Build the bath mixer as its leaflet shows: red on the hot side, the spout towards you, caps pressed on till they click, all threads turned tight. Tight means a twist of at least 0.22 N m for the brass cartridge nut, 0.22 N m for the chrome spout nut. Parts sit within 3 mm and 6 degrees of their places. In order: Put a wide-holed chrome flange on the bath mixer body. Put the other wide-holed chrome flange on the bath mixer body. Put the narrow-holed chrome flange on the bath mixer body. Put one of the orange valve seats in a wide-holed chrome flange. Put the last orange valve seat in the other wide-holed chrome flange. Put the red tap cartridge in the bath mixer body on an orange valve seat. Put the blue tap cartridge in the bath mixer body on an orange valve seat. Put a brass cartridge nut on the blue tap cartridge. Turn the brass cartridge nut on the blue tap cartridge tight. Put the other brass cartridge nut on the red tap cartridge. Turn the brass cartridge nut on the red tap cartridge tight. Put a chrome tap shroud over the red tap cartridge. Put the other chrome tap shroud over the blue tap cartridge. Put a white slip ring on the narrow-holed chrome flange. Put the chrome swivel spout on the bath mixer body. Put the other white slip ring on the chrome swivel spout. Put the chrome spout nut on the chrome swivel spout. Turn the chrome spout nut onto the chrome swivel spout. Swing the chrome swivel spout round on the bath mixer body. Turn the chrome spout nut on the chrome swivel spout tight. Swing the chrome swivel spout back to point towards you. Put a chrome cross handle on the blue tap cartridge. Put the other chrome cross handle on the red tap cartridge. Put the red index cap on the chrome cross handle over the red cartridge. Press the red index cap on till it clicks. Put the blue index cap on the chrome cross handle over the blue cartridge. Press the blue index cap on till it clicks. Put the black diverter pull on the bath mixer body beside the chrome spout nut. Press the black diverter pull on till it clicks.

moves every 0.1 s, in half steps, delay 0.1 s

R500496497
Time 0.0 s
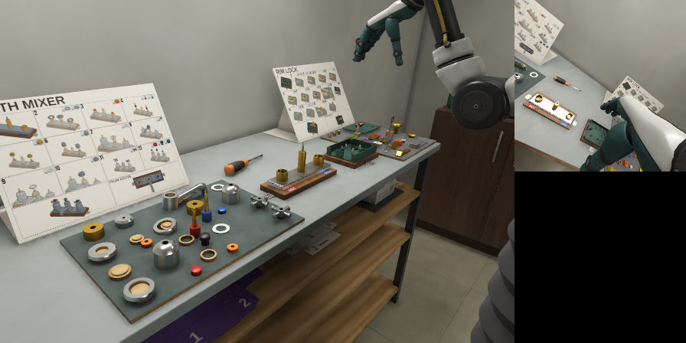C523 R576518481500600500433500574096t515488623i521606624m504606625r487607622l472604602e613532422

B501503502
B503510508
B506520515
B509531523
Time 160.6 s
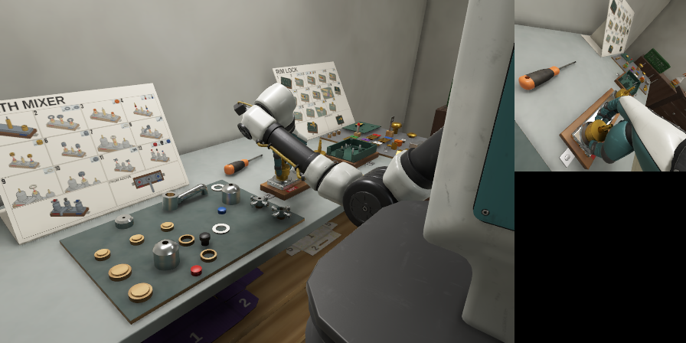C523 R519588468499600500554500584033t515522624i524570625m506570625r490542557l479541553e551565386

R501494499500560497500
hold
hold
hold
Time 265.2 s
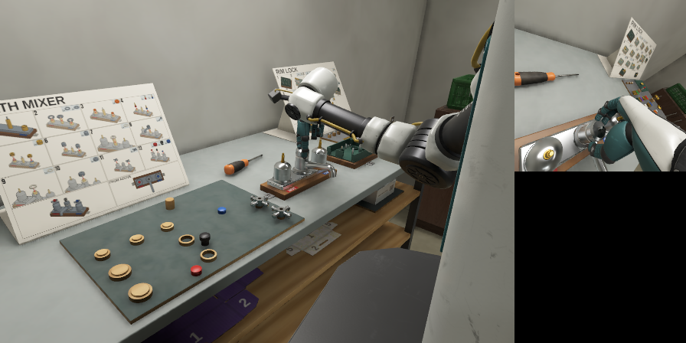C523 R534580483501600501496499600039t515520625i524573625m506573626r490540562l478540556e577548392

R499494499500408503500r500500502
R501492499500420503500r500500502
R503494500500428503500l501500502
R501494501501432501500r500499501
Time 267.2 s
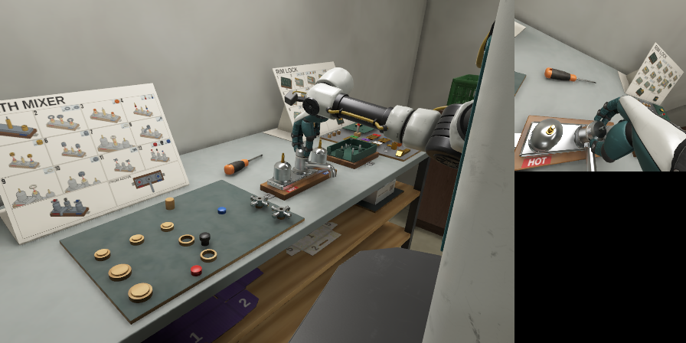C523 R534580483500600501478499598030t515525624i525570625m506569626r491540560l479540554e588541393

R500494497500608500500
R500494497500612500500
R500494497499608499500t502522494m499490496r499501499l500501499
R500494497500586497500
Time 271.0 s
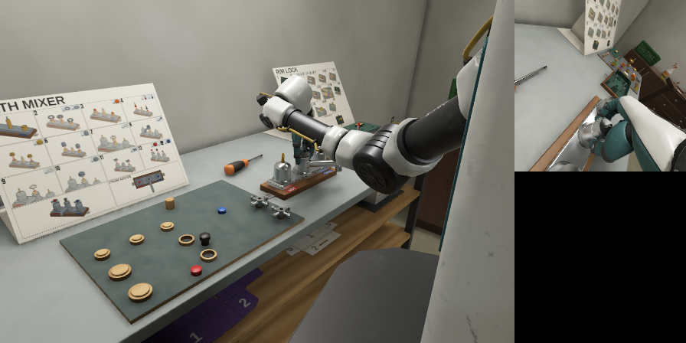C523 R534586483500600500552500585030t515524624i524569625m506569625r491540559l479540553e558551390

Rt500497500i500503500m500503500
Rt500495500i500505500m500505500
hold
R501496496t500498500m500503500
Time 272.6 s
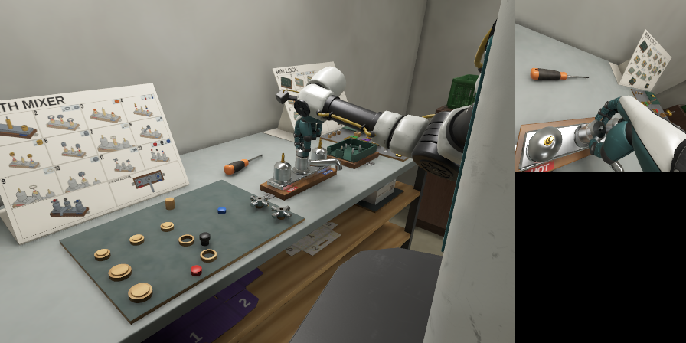C523 R534580483501600500478500597035t515522624i523573625m506573625r490540566l479539559e583545392

R499494499500418503500t500498501
R499494499500424503500
R500494497500428500500
R501494499500432500500t500501500
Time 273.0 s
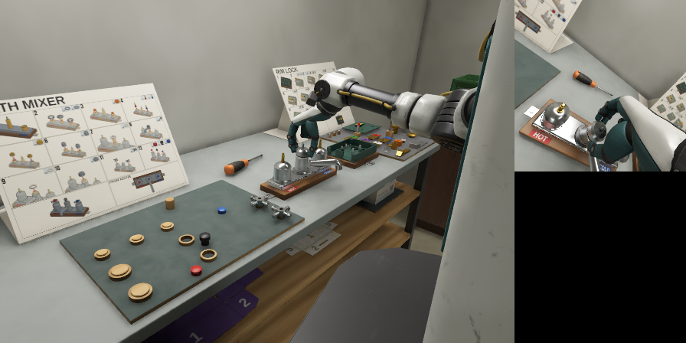C523 R534580483500600500428500569039t515519625i523573625m506573626r490540566l478539560e590535396

R500496497500438500500
R500496497501440501500
R497496494501454501500t500506500i500496501m500494500
R499496493500478500500i500496501
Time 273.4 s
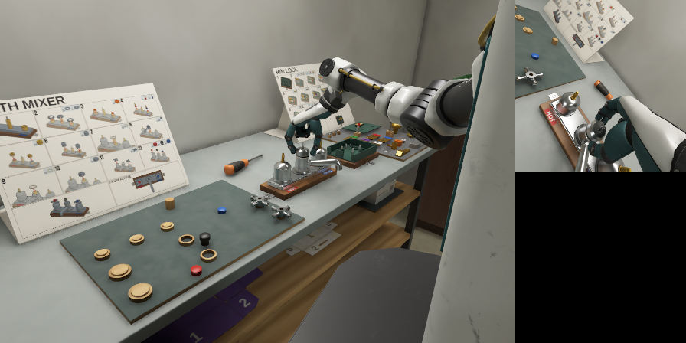C523 R534580483499600500405499531038t515520625i523573625m506573626r490540566l478539560e579533400

R503496494501508499500t500502500i500495500
R504496496501538499500t500505499i500498499m500498499r500500499l501500499
R504496496500554500500t501514496i499495498m500494497r500500497l501500497
R503496494500560500500t503521494i499491497m499490496
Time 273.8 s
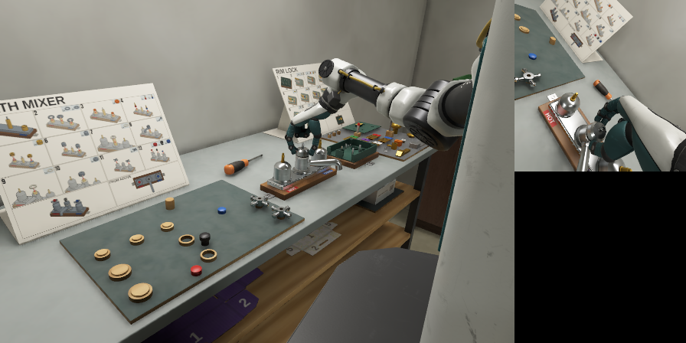C523 R534580483500600500409500542032t514523625i524571626m507570626r490540566l479539560e580533400

R501496496500566500500t503521494i499489497m499489495r500500497l501500497
R499494496500568500500m499488496r500500497l501500497
R499494496501572501500i499488498
R499494496501578501500r500500497l500500498
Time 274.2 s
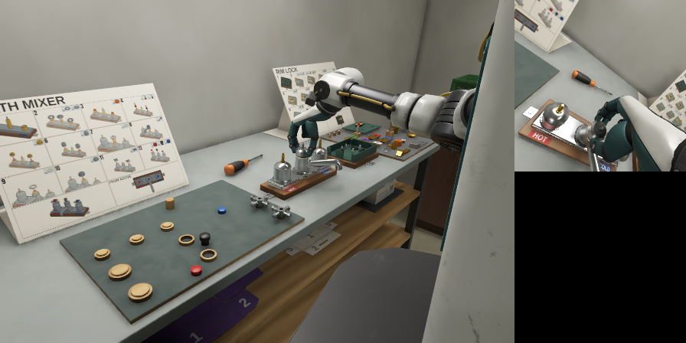C523 R534580483500600500439501579030t515525624i524570625m506570625r490540562l479539556e590535396

R500494497500588500500r500501497l500500498
R500494497500598500500
R500496497500606500500i498489497m500489496r500501498l500501498
R500496497500612500500
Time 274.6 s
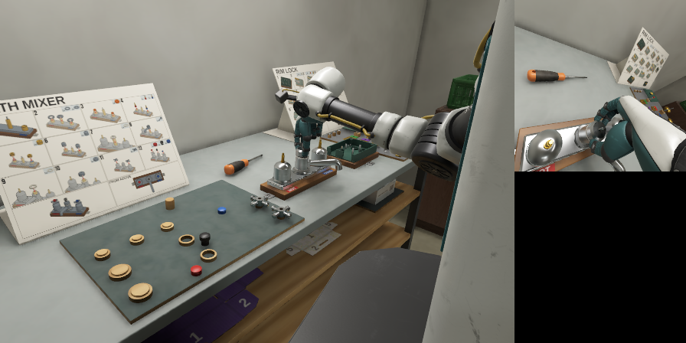C523 R534580483499600500500500600030t515524624i524570626m506569625r490540559l479539553e583545392

R500494497499614499500t502521494r500501498l500501498
R500494497499602499500
R500494497500580497500
R501494496500566497500t503522494r499501499l500501499
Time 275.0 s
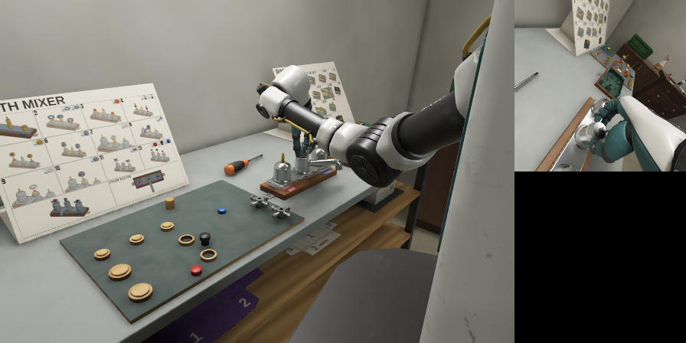C523 R534580483499600500569500573030t514524624i524569625m506568625r490541557l478541551e554548392

R501494496499560499500t503521495i499491498m500491497
R501494496500544500500t502510498i499496499m500496499r500501500
R501494496500518500500t500499500i500501500m500501500r501499501l500499501
R501494496500488500500t500498500i500502500m500502500
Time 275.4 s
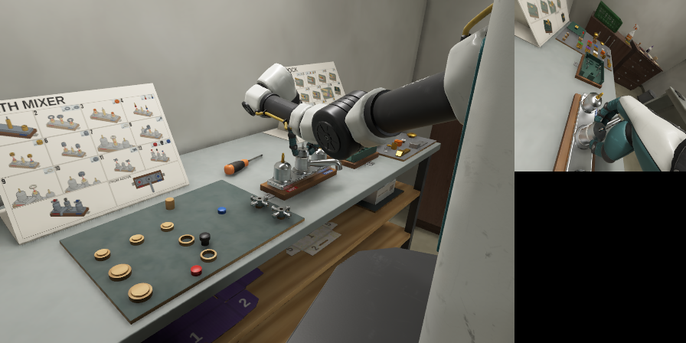C523 R533580483500600500590500543031t514523624i524569625m506569625r490542556l478541551e539537395

R501496496500460500500t500497500i500503500m500503500
R501496496500444500500
R501496496500438500500t500498500
R501496496500422500500t500499500i500501500m500501500r500500501l501500501
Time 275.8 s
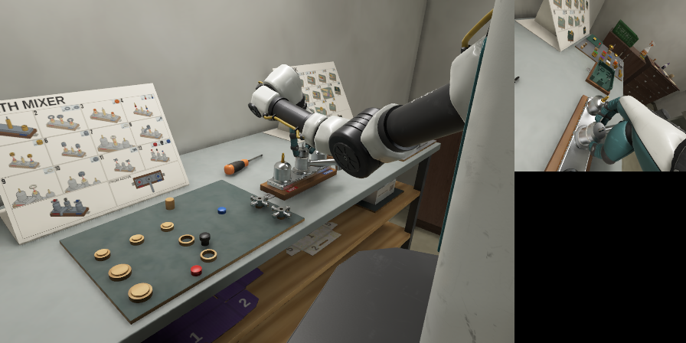C523 R534580483500600500574500567037t514520624i524573625m506572625r491541557l478540552e547544393

R501496496500402500500t501500500m500501500r499500503l501499502
R501496496500390500500r500499504l501499505
R500496497499390501500m500501500r500499506
R500496497500394503500r500500505
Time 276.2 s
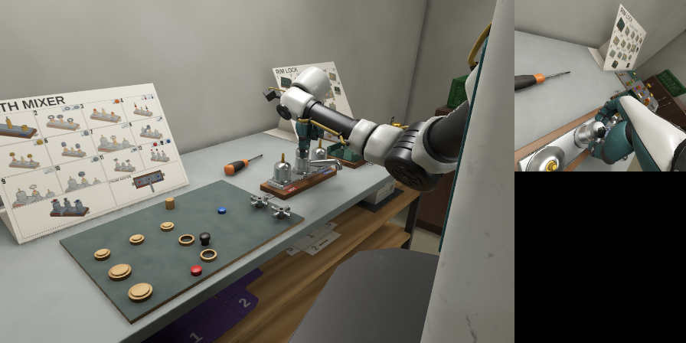C523 R534580483501600500512500599038t515520624i524573625m506573625r490540561l479539555e571549391

R500494497500400503500l500500502
R500494497500410503500l500500502
R500494500500420503500r500500501
R500494500500426503500
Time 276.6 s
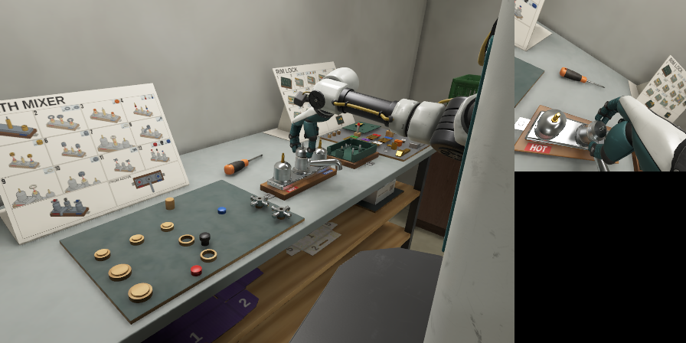C523 R534580483501600500445500583039t515520624i524574625m506574626r490540565l479539558e590538394

R500494500500432500500l500500501
R501494499500438500500
R500496497500440500500r500500501
R500496497501442501500t500502500i500497500m500497500
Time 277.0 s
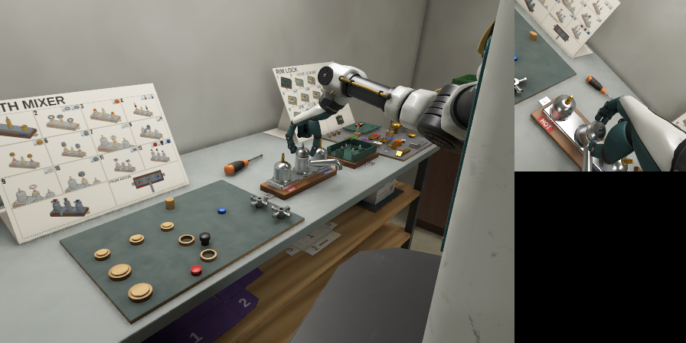C523 R534580483500600500412500548039t515520624i524574625m506574626r490540565l478539559e585534398

R499496493501458501500t500505500i500495500m500495500
R499496493i500495500m500495500
R504496496500514497500t500501500i500499500m500499500
R504496496499542499500t501509498i499497499m500496498r500500499l501500499
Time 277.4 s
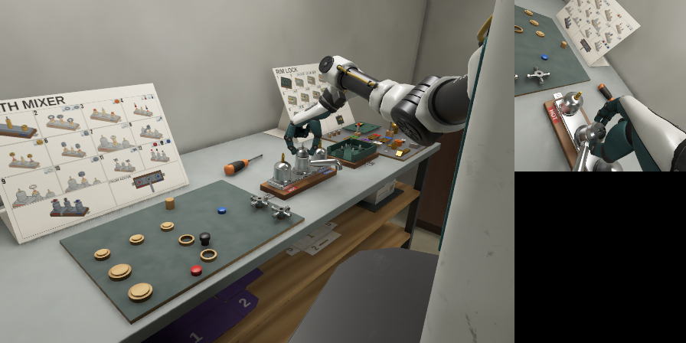C523 R533580483500600500404500527033t515522625i524570626m506570626r490540566l478539559e575532401

R504496496500558500500t502517496i499493498m500493497r500500497l501500497
R501496496501560501500t502521494i498489497m500490496
R501496496501564501500t502519495r500500497
R499494496500568500500t502519495i498488497m500489496r500500497l500500498
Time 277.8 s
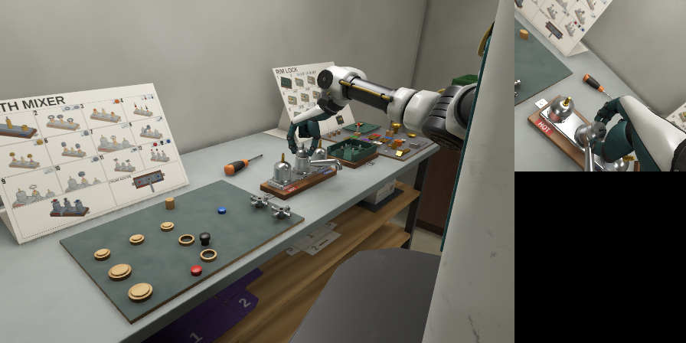C523 R534580483500600500422500563030t515525624i524570625m506570625r491540563l479539557e587534397

R500494497500572500500l501500498
R500496497500582500500r500500497l501501498
R500496497500592500500r500500497l500501498
R500494497500600500500
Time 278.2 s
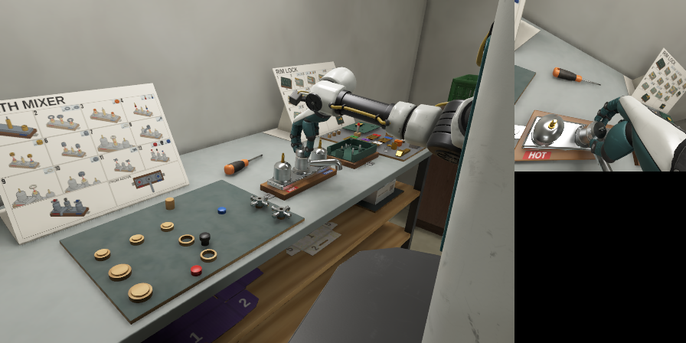C523 R533580483500600500468500595030t515525624i524570625m506570625r491540560l479540554e589539394

R500494497501606499500r499501497l500500498
R503496497501610499500
R503496497501612499500t502520495l500501498
R501494496500600497500
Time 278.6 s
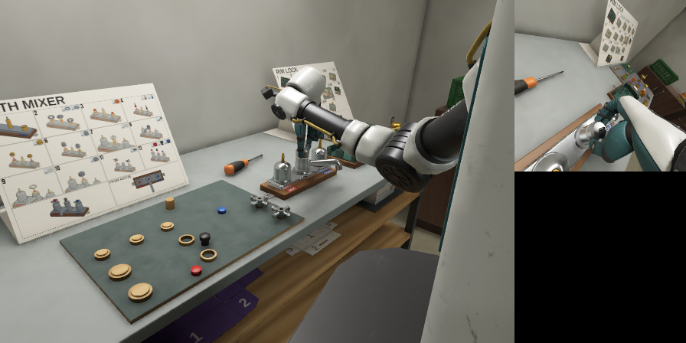C523 R534580483499600500543501590030t515524624i524569625m506569625r490541557l479540552e567550391

R501494496500578497500m499490497r500502499
R503494497500562500500
R503494497500556500500
R501494496501538499500
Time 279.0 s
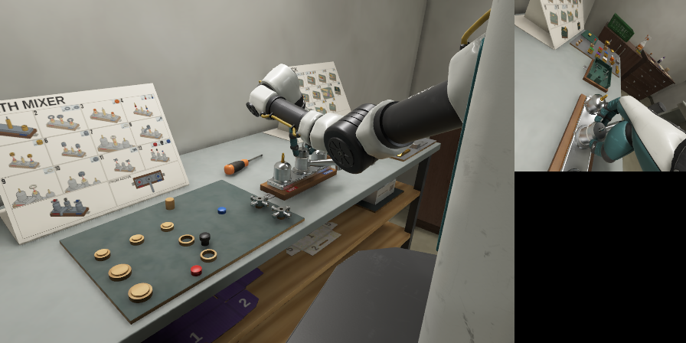C523 R533580483499600500585501553030t515524624i524569625m505569625r490542556l478541551e544542394

hold
R503494494500502500500
hold
Rt502518495i499491498m501492497l500501500
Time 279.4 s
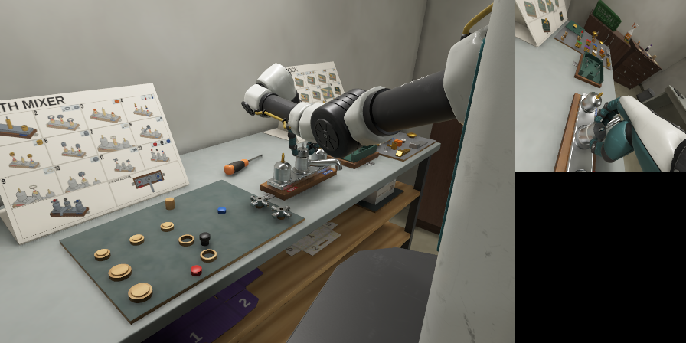C523 R533580483499600500590501543030t515524624i524569625m505569625r490542556l478541551e538536395

Rt501508498i500496499m500497499l500501500
R501496496501498499500t500499500i500501500m500501500l500499500
R501496496501480499500t500497500i500503500m499503500l500499500
R501496496500456500500t500497500i499504500m500504500
R503496497500444500500
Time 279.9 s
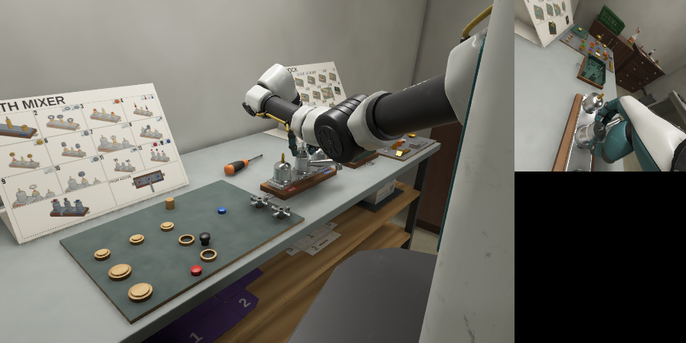C523 R533580483500600500586500552035t515522624i524571625m505571625r490542556l478541551e540538394

R503496497500436500500i500501500m500501500
R503496497501418501500
R501496496501398501500r500498502l501499502
R500494497500390500500m501500500r500499504l501498503
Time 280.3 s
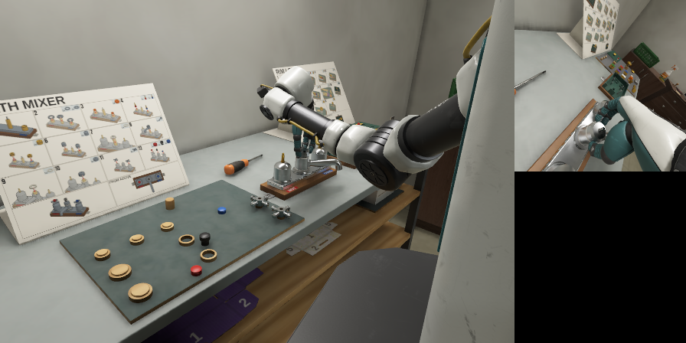C523 R534581483500600500547500588038t515520624i524573625m505573625r490542556l478541551e558549392

R499494496499390501500
R499494496499396501500r500500502l500499504
R500494497500400503500r500500502
R500494500500412503500
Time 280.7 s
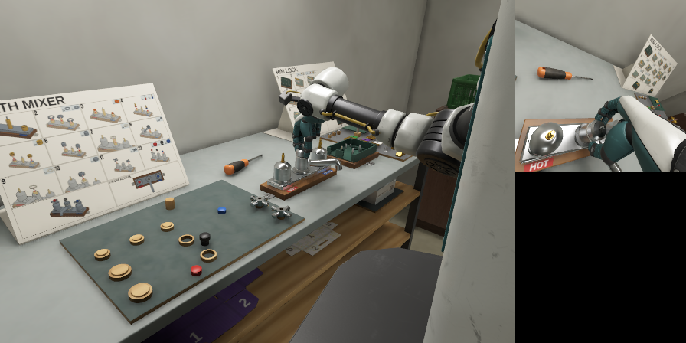C523 R534581483501600500470501595038t515520624i524574625m506573625r490541560l478539555e585544393

R500494500500424503500r500500502l501500502
R500494500500428503500r500500502
R501494499501432501500r500500502l501500502
R501496499500438500500r500500502
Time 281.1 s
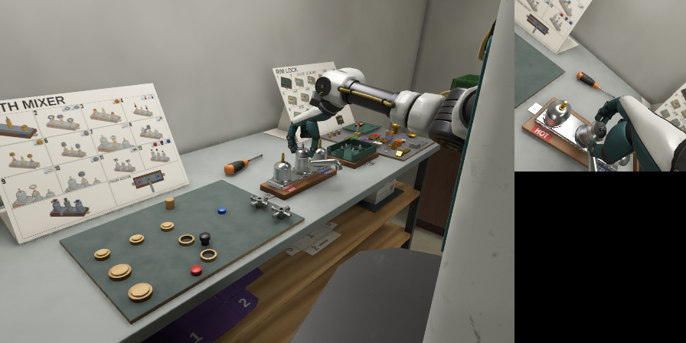C523 R534580483500600500428500569038t515520624i524573625m506573625r490541562l479539557e590535396

R500496497500442500500r500500502
R499496496500444500500t500504500i500495500m500495500r500499503l500500501
R499496493500462500500t500505500r500499502
R499496493500488500500i500498500m500495500
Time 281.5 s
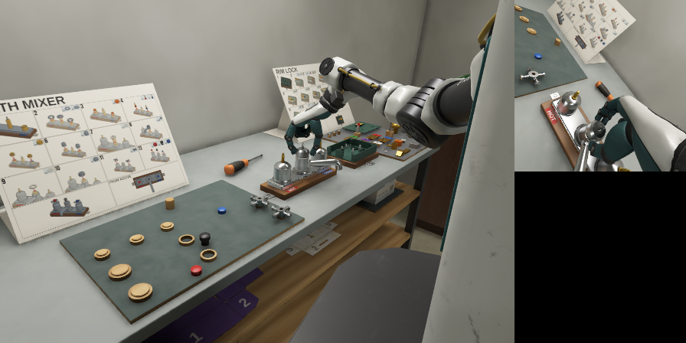C523 R534580483500600500404500529034t515522624i524571625m506571625r490541566l479539559e577532400

R503496494501520499500i499499500m500499500
R504496496501546499500t501512498i499495499m500496499r500500498l500501498
R503496494500558500500t502519495i499491498m500492497r500500497l501500497
R501496496501562501500t503521494i499489497m500489496l501500497
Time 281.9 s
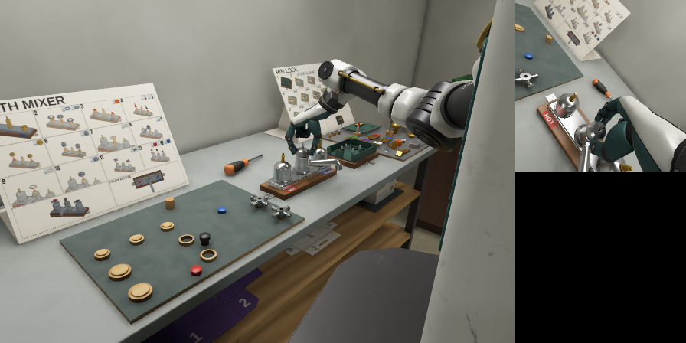C523 R534580483501600500411501546031t514524624i524570626m506570626r490540565l479539558e581533399

R500496494501566501500t503521494i499487497m499487495r500500497l501501497
R499496496500570500500r500500497l501501497
R499496496500574500500t504520495r500500497
R499496496500584500500i498488497m500488496r500500497l500500498
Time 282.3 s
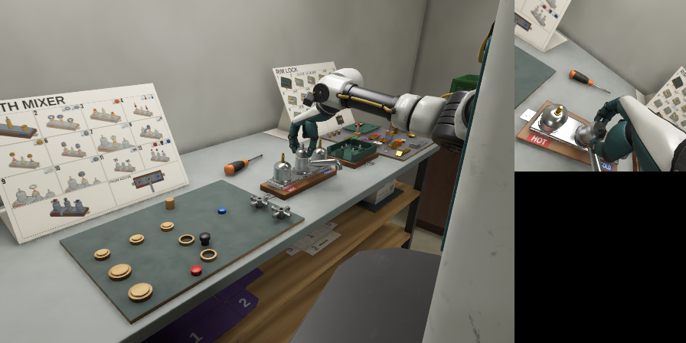C523 R534580483500600500443500582030t514525624i524570625m506569625r490540561l479540555e591536395

R500496497500594500500
R500496497500602500500r500501497l500500498
R500496497501608499500
R500496497500610497500
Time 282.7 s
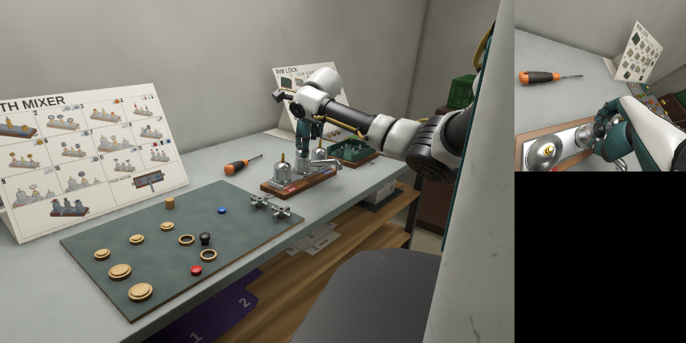C523 R534580483499600500509500600030t515524624i524569625m506569625r491541558l479540552e580546392

R500496497499610499500t502522494m499490497r499501499l500501499
R499496496499594499500
R499494496500574497500
R500494497500562497500t503521495i499490498m500491497r500501499l500501500
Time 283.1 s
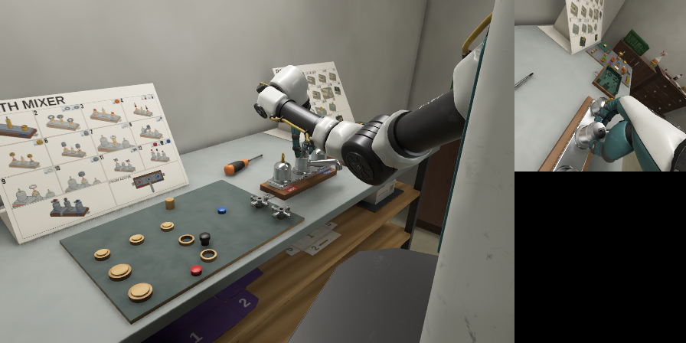C523 R534581483499600500572501569030t514524624i524569625m506568625r490542557l479541551e552547392

R501494496499554499500t502515496i499493498m500493497
R500494494500534500500t501505499i500498499m500498499
R500496494500508500500t500499500i500501500m500501500r500499500l500499500
R501496496501478499500t501497500i500503500m500503500
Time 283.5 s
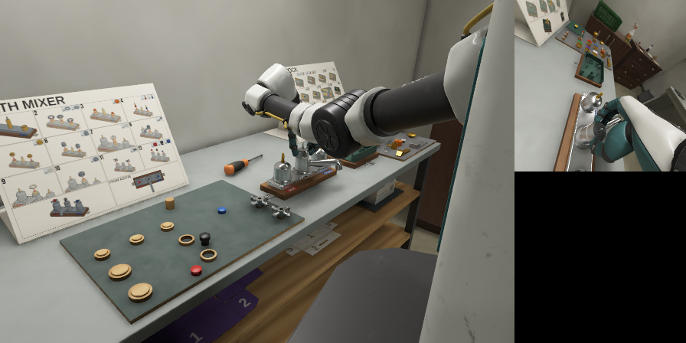C523 R533581483499600500590500543031t514523624i524570625m506569625r490542556l478542551e538536395

R501496496500454500500t501496500i500504500m500504500
R501496496500440500500m500503500
R501496496500432500500t500499500i500501500m500502500r500500502l501500502
R503496497500414500500r500498503l501499503
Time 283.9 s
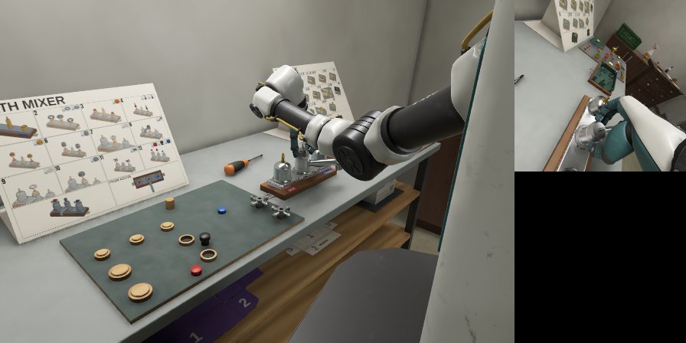C523 R534581483500600500570500571039t515519624i524574625m506573626r490541557l478540551e548545393

R501496499500398500500r500499506
R500494497500390500500t500501500r500500504l500499505
R499494496500390503500r500499503
R499494496500398503500r500500502
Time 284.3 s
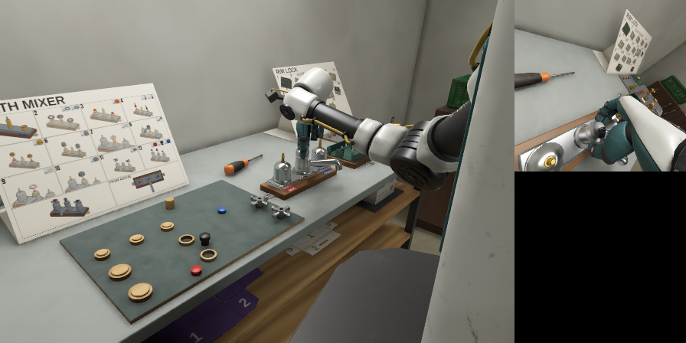C523 R534581483501600500504500600039t515520624i524573625m506573626r490540562l478539556e573549391

R500494497500406503500r500500502l500500502
R501494499500416503500r500500502
R501494499500422503500r500500502l501500502
R503494500500428500500
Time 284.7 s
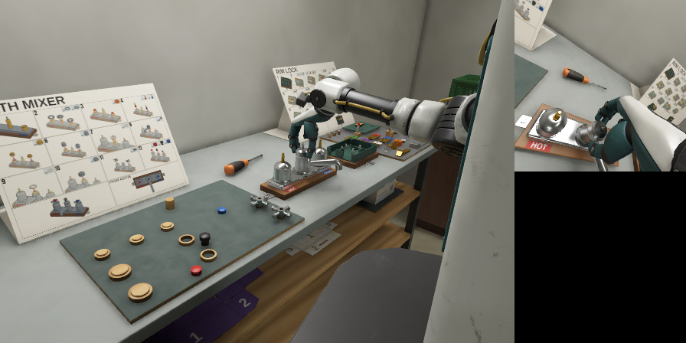C523 R533581483501600500447500585038t515520624i524573625m506574626r490540564l478539558e590538394

R501494501500434500500m501500500r500501501
R500496500500438500500
R500496497501442501500
R499496496501446501500t500505500i500495500m500495500
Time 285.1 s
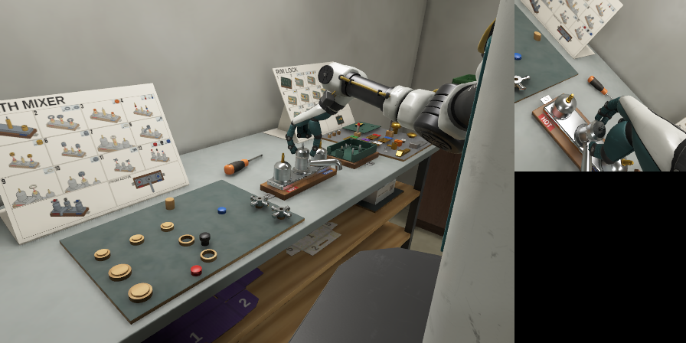C523 R534581483500600500411500545038t515520624i524573625m507574626r490540566l479539560e584534398

R499496493500466500500
R499496493500490500500t500505500i500495500m500494500
R504496496500522500500t501505499i499499500m500499499
R504496496500548500500t502513497i499496499m500495498r500500498l500500498
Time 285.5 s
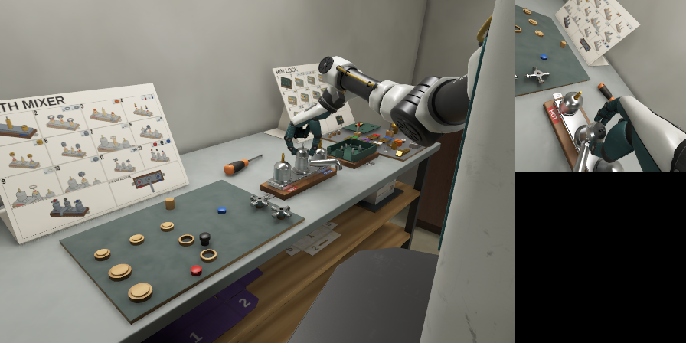C523 R533580483500600500404500529033t514522625i524569626m507570626r490540566l479539560e575532401

R503496494501558499500t503521494i498492497m499492496r500500497l500500497
R501496496500562500500t502521494i499490497m499490496
R499496496500566500500i498488497m499488496r500500497l501500497
R499494496500570500500r500500497
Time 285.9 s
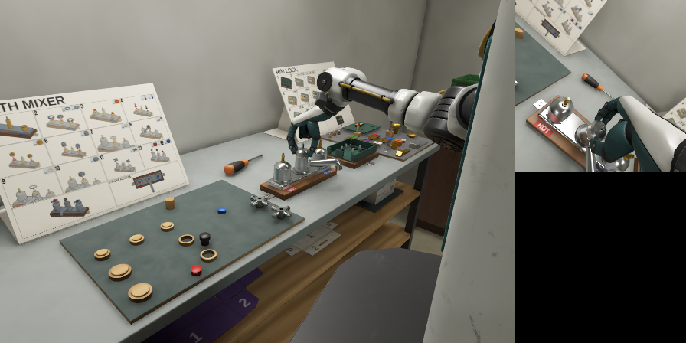C523 R534581483500600500425500566030t514525624i524570625m506570625r490540563l479539557e588534397

R500494497501574501500t503520495m500489497l501501498
R500494497501584501500r500500497l500500498
R500494497500594500500
R500496497500602500500r500501497l500500498
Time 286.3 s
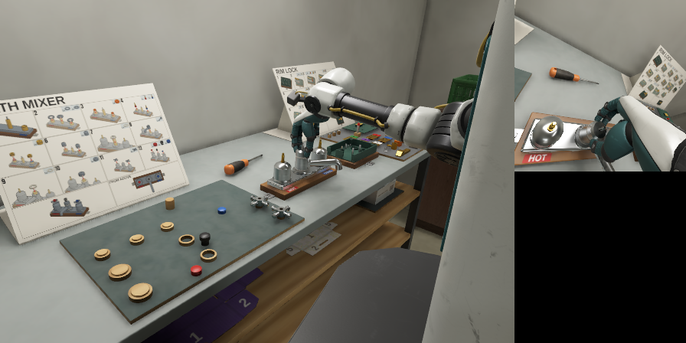C523 R534581483500600500472500596030t515525624i524570625m506570625r491540560l479540554e589540393

R501496499500608500500
R501496499499612499500
R501496499500610497500t502521494r499501498l500501499
R501494496500592497500
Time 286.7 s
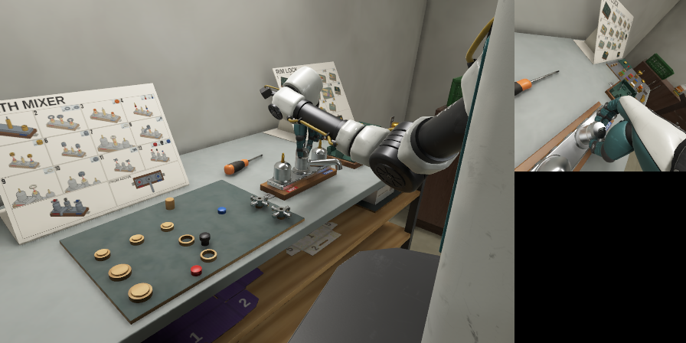C523 R534581483499600500549501587030t515524624i524569625m506569625r491541557l479540553e565550391

R501494496500572497500
R503494497500562500500r500502499l500501499
R501494496501552499500
R501494496501532499500
